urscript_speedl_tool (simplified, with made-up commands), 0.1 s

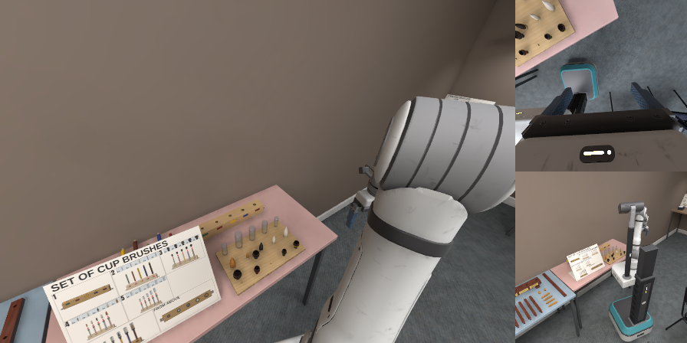R 359 496 444, 0 100 0, 97 0 22, 110. Base. Camera 819, 0 56 83, 100 -1 0

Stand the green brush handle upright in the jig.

speedl(in_tool([0.001, -0.002, 0.004, 0.00, 0.00, 0.00]), a=5)
rq_move(0)
set_base([0.091, 0.031, 0.47])
